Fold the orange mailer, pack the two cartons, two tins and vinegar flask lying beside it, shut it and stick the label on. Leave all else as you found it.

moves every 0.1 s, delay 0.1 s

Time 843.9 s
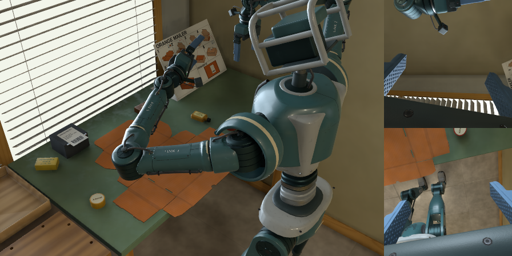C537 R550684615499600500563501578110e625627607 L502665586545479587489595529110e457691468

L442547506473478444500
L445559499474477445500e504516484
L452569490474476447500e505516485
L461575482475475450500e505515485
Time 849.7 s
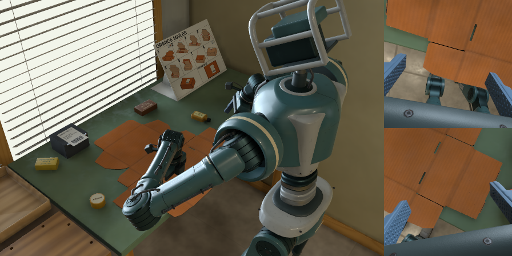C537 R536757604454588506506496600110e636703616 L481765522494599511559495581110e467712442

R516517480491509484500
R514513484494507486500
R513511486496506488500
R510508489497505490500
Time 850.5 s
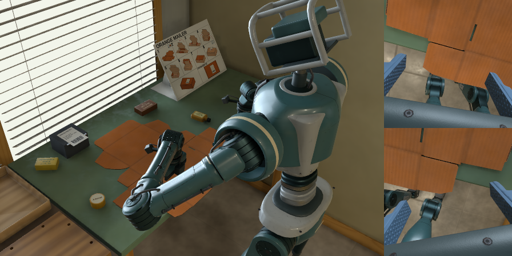C537 R546766592485599499524505597110e626713616 L481764522494599511559495581110e467712442

hold
hold
R490504492498514497500 L506522496498503497500
R481510485497528495500 L511541492496506494500
R478521482497531495500 L509535493
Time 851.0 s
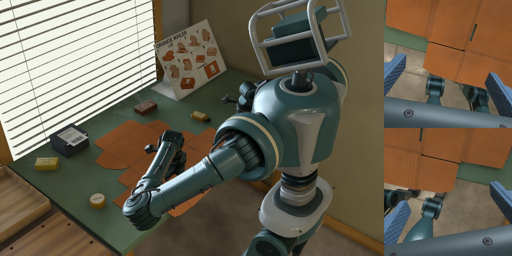C537 R545767591486599498531506595110e623715615 L482767521495599510560494580110e467713442

R483528486498525496500 L503512498
R491521491498514498500
R497508497
R500501500500500500500
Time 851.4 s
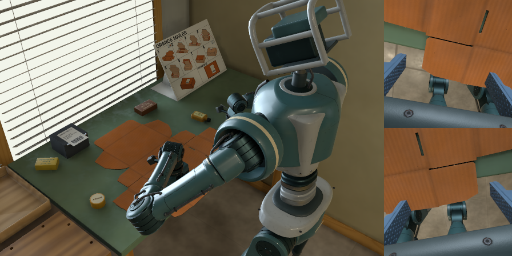C537 R537776585492600498562506578110e613726609 L484776519500600508562494578110e469716442

hold
hold
R503522502500500500500 L502522501
R506542503e510505494 L504542501
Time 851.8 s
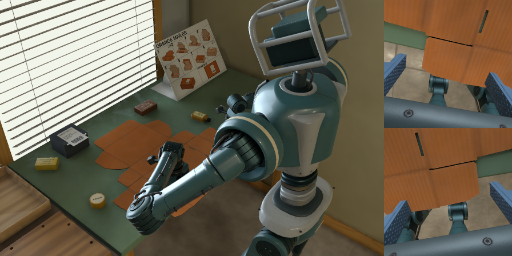C537 R537777585492600499562506578110e613726609 L484777520499600508562494578110e469716442

R506540502e508505495 L504540500
R502524501 L501524500500501500500
R500510500 L500511500
hold
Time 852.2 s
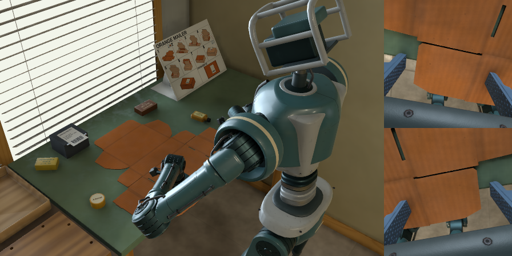C537 R539790586492600499562506578110e615728607 L485790520500600508563494578110e472721443

hold
R496502497 L503503504
R493502494 L506502507
R490501491 L510501511
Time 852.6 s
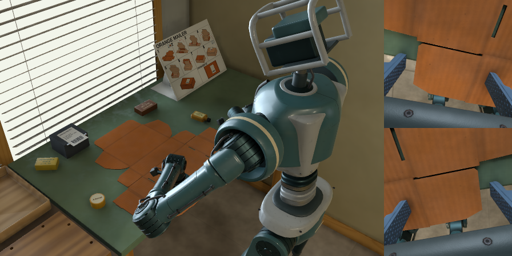C537 R539791586493600500563504578110e615729607 L485791520498600506563496578110e472721444

R490501490 L510501511
R492500492 L507501508
hold
hold
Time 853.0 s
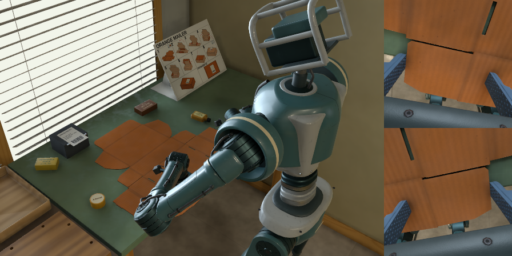C537 R537791584494600501563503578110e611730605 L487791523498600506563497578110e473723447

R496497496 L504497504
R497494497 L503494504
R497490497 L503490504
R497487496 L503488504
R496486495 L504486505
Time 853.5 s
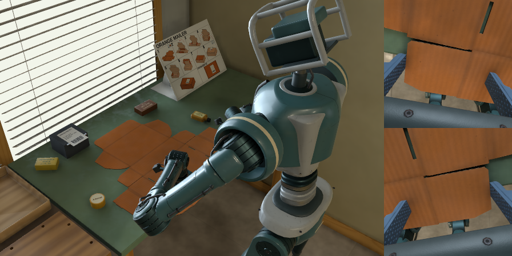C537 R537789584494600500563504578110e612730606 L488789523499600506563496578110e472722447

R496486495 L504486505
R494485493 L505485506
R494485492 L506485508
R493485491 L507485509
